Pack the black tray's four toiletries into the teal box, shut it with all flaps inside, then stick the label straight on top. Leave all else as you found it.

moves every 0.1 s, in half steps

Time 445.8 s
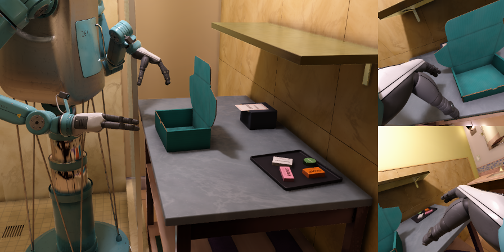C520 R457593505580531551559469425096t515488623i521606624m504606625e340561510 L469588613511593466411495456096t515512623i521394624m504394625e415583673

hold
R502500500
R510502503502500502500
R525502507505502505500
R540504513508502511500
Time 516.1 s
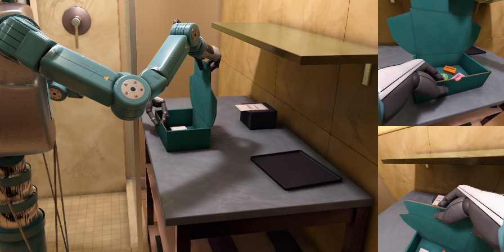C520 R515566579482571568597500525000t515541624i522554625m504554625e465568486 L475619584520571432404500472003t515460625i521442625m504443626e372597627

R496500499501500496500t503525489 Lt502484493i499511496m500506497
R490502497504500487500 Lt503477488i499516493m500509495
R483504494505500479500 Li499514494
R477504491508500471500i502485493 Li499514494m501509496
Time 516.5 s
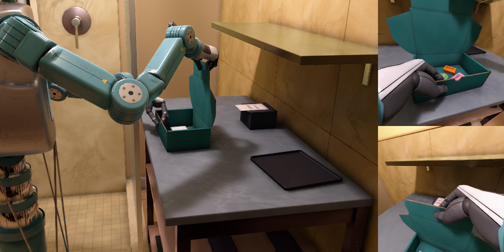C520 R513566579488570570596491525000t515541624i517554624m505553625e463571483 L475619584520571432404500472000t516457623i521445624m504444625e372597627

R471506492510500466500 Lt502479490
R471508492509500464500
R471508492509500462500
R473510492509500462500
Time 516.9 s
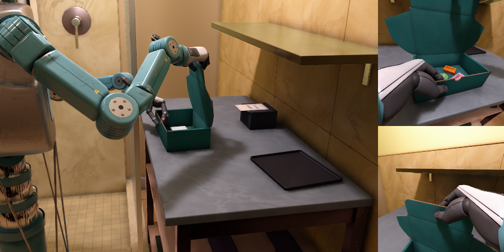C520 R508567577507566575591465523000t515542624i518554625m505553625e457578476 L475619584520571432404500472000t515457623i521445624m505444625e372597627

R477512493509500462500
R479512495511500462500t502523489i502482492
R481514496511500462500
R483516496509500462500
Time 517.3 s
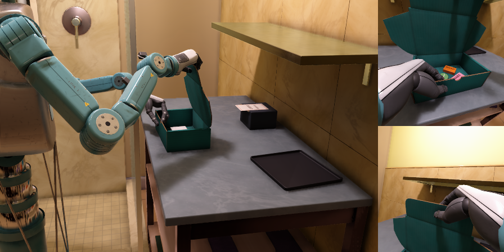C520 R504568576524556579577439520000t516543624i519556625m505553625e448587472 L475619584520571432404500472000t515457623i521445624m505444625e372597627

R487518496509500462500
R490518497509500464500t499521490
R494520499509502464500
R496524499509502462500
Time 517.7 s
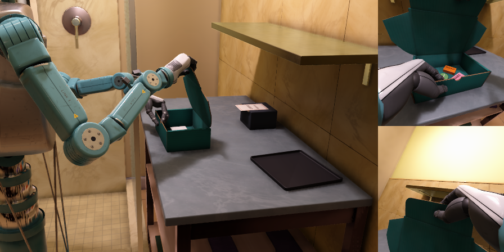C520 R502569575537542583558420515000t517543623i519557626m505552625e437596473 L475619584520571432404500472000t515457623i521445624m505444625e372597627

R498528500509500462500
R502530502509500462500
R506534503509502462500t498520491i500478491
R508538503507502465500
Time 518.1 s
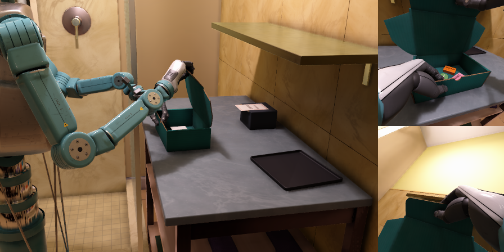C520 R501572575546523586532406508000t517544623i520557626m505553626e427603480 L475619584520571432404500472000t515457623i521445624m505444625e372597627

R510540503508502467500
R511538505508502467500
R508532503507502475500t498520491i499481491m499489494
R506524503504500483500e494504531
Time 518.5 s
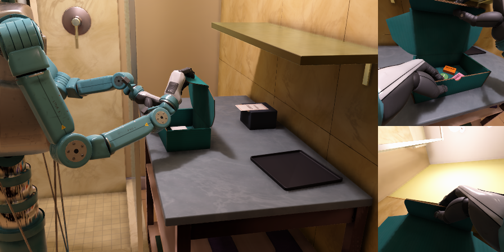C520 R502576576551506586509400501000t516543624i522555626m504554626e423606489 L475619584520571432404500472000t515457623i521445624m505444625e372597627

Rt499521490i497484492e498502518
Rt499523489i496487494m502490495
R502508502498502500500
Ri500484493
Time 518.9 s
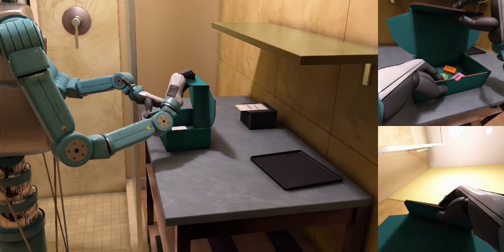C520 R503578576551503586505400501000t515542624i522554625m504555626e423606492 L475619584520571432404500472000t515457623i521445624m505444625e372597627

Lt503480491i499514494
R502506502498500502500t500517493i497488495m500491496 Lt502484494i499511496m500507497
R502502502499500506500t499506498i498496499m500497499 Lt501495498i500504499m500502499
R502498502498500512500t499500500i500501500m500501500 Lt500501500i500499500m500499500
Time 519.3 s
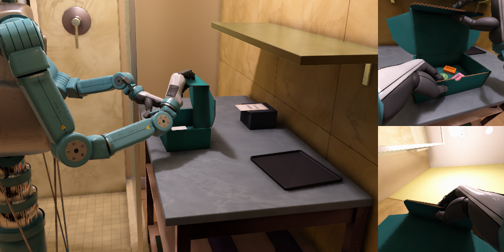C520 R503577576551504586506400501000t515542624i522555625m504555626e423606491 L475619584520571432404500472000t516458624i521445625m504444625e372597627

R504492501493500521500t500499500i501501500m500501500 Li500499500m500499500
R504486503492500529500t500498499i500501499m500501499 Lt500501500i500498500m500498500
R506482503490500534500t500497499i500501499m500502499 Lt500502500i500498500m500498500
R506480503491500536500t500493500i500505499m500505499 Lt500507500i500494500m500494500
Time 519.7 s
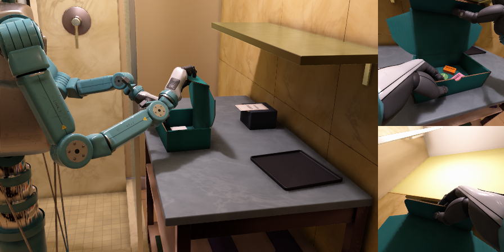C520 R504575576549518585525403506003t515540623i523558625m504558626e425604485 L475619584520571432404500472003t515460624i521443625m504442625e372597627

R506478503491500536500t500488501i500511500m500511500 Lt500512500i500490500m500491500
R506476501491500536500t500489501i499512500m500509500 L500496500t500511500i500492500
R502472498490500534500i498509500m500505500 L500478500
R497468490490500534500i498501500 L502458502
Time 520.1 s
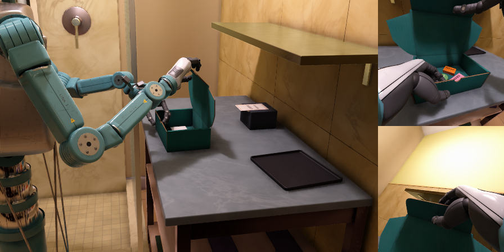C520 R504570576542536584549414512026t515528624i522570625m504567625e436598475 L475617584520571432404500472024t515472624i522433625m504433625e372597627

R488466483492500531500t500498500i499497500 L506440511503496504500
R483464476494500531500 L509428523507492507500
R487466465494504531500 L519420538511486511500e543456533
R496468456496506531500 L527416551516482512500e554438543
